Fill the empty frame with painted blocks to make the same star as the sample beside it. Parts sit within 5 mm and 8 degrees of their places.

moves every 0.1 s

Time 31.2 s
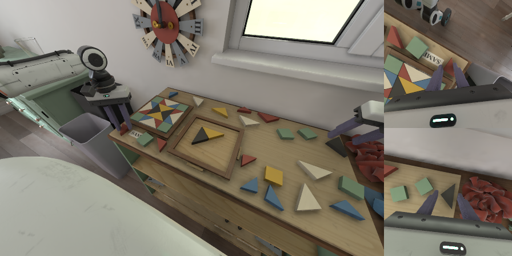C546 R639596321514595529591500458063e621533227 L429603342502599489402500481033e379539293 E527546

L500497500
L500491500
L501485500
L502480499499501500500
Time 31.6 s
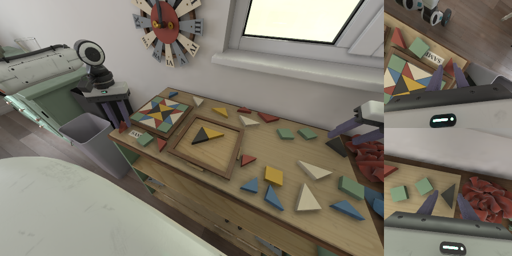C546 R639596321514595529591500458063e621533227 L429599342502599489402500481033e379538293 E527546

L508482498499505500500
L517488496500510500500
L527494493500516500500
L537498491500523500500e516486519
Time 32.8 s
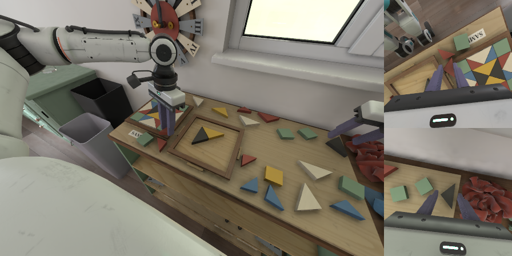C546 R639596321514595529591500458063e621533227 L479594329490599492437499577033e410522318 E527546

L545502489500528499500
L540503490500525499500
L532504492500519499500
L521504495500512500500e521498505
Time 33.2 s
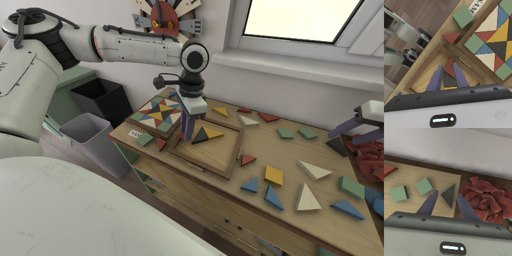C547 R639596321514595529591500458063e621533227 L495595325488599496466500594033e427521324 E527546

L511502498500507500500e511497502
hold
L500500500
hold
L500500500
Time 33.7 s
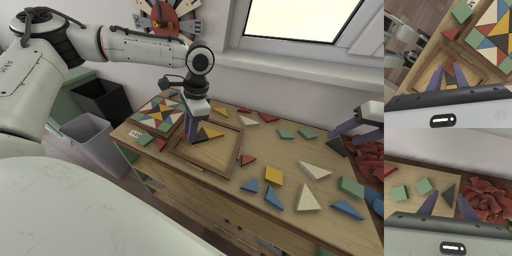C547 R639596321514595529591500458063e621533227 L497596325488599496470500595033e430520325 E527546

R500502500 L499501500
R500506501 L498503501
R500509502 L499505501
R500510502500499500500 L500505500
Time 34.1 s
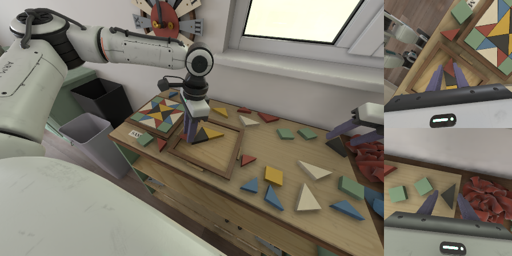C546 R639599321514595529591500458063e621534227 L497597325488599496470500595033e430521325 E527546

R500510501 L500505500
R500509501 L501504499
R500507501 L501504499
R500505500 L501505499
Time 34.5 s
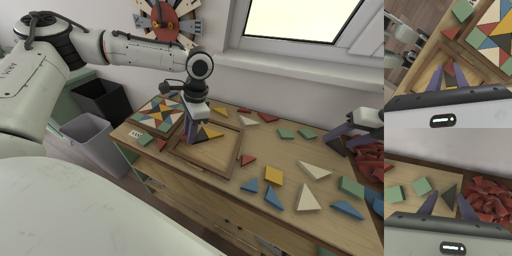C547 R639602322513595529591500459063e621536228 L497599325488599496470500595033e430522325 E527546

L500504500
R500501500
hold
R500500500500500500480 L500500500500500500510
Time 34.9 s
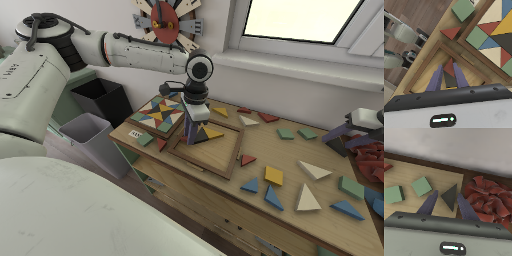C546 R639603322514595529591500459063e621536228 L497600325488599496470500595033e431522325 E527546

L500500500500500500508
hold
hold
hold
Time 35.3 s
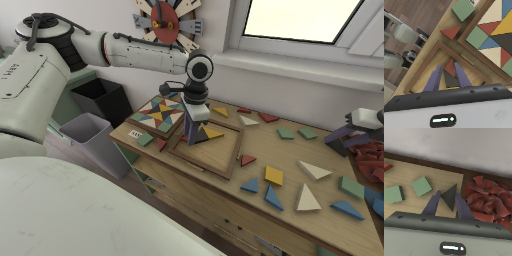C546 R639603322514595529591500459048e621536228 L497600325488599496470500595041e431522325 E527546

hold
R500499500
R500494500 L500496500
R499488500 L501492501501500499500
R498482500 L507488506501501498500
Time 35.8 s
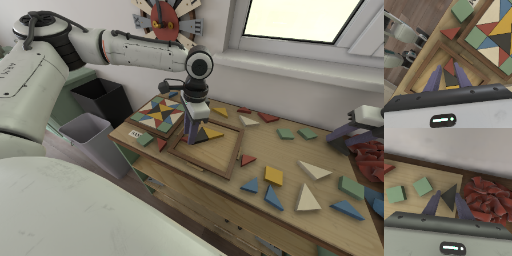C546 R639600322514595529591500459048e621535227 L497598325489599497470499595041e430522325 E527546

R495480500 L513487512501503497540
R486485500 L523490522502504494540
R475491501 L532495530502506491540e513500502
R462497500500501500500 L537499535502507490539
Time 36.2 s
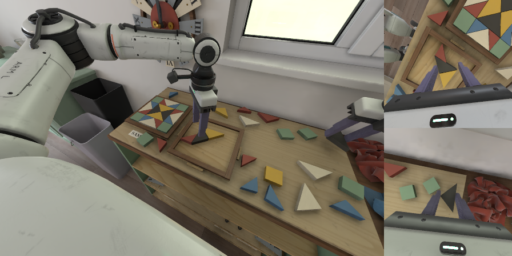C546 R631594322514595529591500459048e621532227 L509594335499600499477500597077e434521325 E527546

R452500500 L540499538503507489500
R447500500 L542500539503507488500
R445500501 L542500539503508488500
R444500500499501501500 L542501539503508488500e525509502
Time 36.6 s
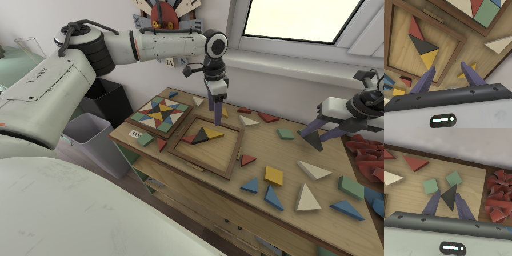C546 R608594322514594529591499458048e620530229 L527594352516599501488500599083e444526327 E527546

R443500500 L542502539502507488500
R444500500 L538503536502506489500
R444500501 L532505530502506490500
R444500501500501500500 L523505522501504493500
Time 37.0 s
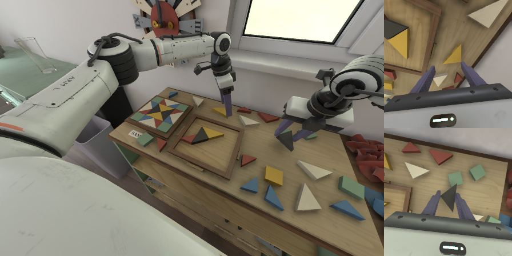C547 R583594323514595529590500457048e614529238 L542596366530595500498500600083e456531327 E527546

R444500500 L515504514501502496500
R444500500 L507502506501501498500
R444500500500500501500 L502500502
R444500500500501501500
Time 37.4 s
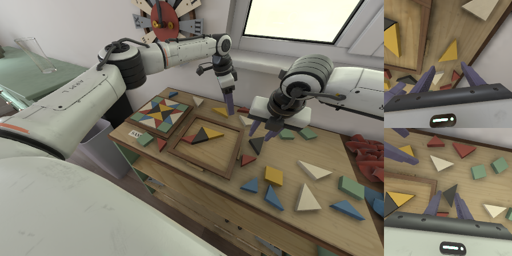C546 R558594323515595529590500456043e604527250 L544596368532595500499500600083e461534326 E527546

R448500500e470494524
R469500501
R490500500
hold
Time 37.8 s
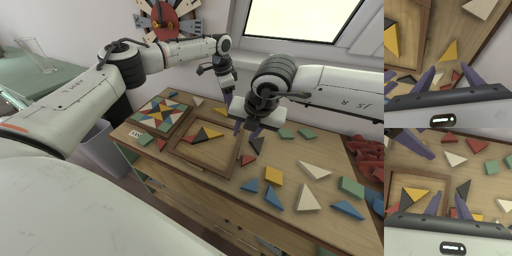C546 R547594323515595529589500455043e596526257 L545596368532595501499500600083e460534326 E527546

hold
hold
R506501500496501502520 L495499503500499500465
R515502500492503504500 L489499507500497500500
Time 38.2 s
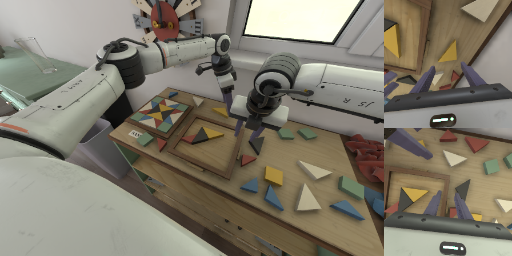C546 R549594323513596525589500454043e596526257 L543596369532595501498500600083e460534326 E527546

R526504501486505507500 L478499514500493499500
R533505500482506510500 L468498520500490498500
R528504500485505509500 L460499525500488498500
R518503500490504506500 L455500528500487498500e466500502
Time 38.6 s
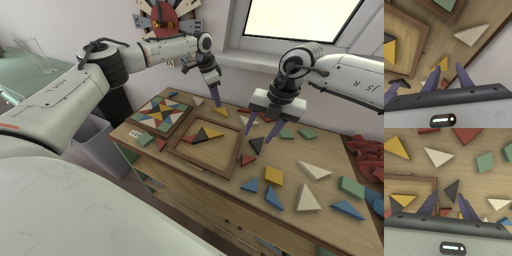C547 R561596323501600503585500447063e598530256 L529596379534594507482500598048e448534328 E527546

R508502500 L453500529500487498500e466498499
L453499529500487498500e469500498
R501500499500500500500 L453500529500486499500e473501497
L453501530501486499500e476500497
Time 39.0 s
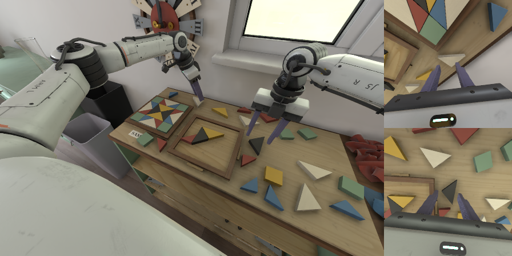C546 R562596323500600500584500446063e597531257 L508595392535593514462500593048e435534328 E527546

L453500530501486498500
L453500529501486498500
L453500529501486499500
L454501529501487499500
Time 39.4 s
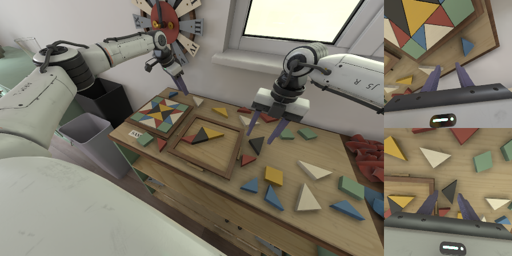C546 R562596323500600500584500446063e598531256 L488595405533592522444500583048e426535326 E527546

L458501527501488499500
L464502523502489499500
L475502516501492500500e496499498
L485501509501495500500e498499500
